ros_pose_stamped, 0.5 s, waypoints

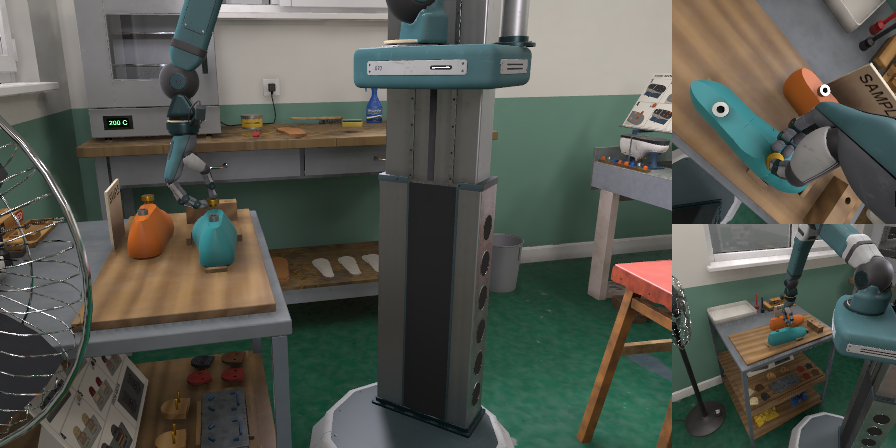R 373 -305 116, -46 39 -80, 61 -51 -61, 10, tips 15 35 122, 23 59 124, 6 60 124. Base. Camera 1130 513 369, -80 -53 -28, -55 84 -1
pose: {position: {x: 0.3729, y: -0.3046, z: 0.1156}, orientation: {x: -0.859, y: -0.401, z: 0.135, w: 0.290}}
gripper: {position: 0.0097}
thumb: {thumb_x: 0.0146, thumb_y: 0.0351, thumb_z: 0.1225}
index: {index_x: 0.0231, index_y: 0.0592, index_z: 0.1243}
middle: {middle_x: 0.0059, middle_y: 0.0604, middle_z: 0.1240}
base: {forward: 0.0000, left: 0.0000, turn_left: 0.000}

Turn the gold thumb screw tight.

pose: {position: {x: 0.3623, y: -0.3057, z: 0.1122}, orientation: {x: -0.944, y: 0.089, z: -0.031, w: 0.315}}
gripper: {position: 0.0099}
thumb: {thumb_x: 0.0156, thumb_y: 0.0346, thumb_z: 0.1229}
index: {index_x: 0.0236, index_y: 0.0585, index_z: 0.1239}
middle: {middle_x: 0.0058, middle_y: 0.0601, middle_z: 0.1233}
